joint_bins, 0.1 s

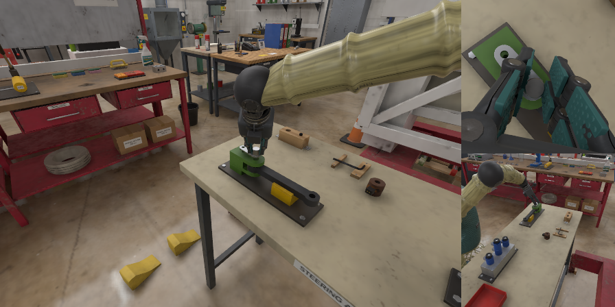R joints 134 8 69 109 95 61 85, 645 221 1005, 52 14 -84, 26 -96 0, 21. Torso joints 454. Camera 130 41 1323, 75 38 -54, 46 -89 0

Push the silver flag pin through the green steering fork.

127 128 127 128 127 127 129 0 128
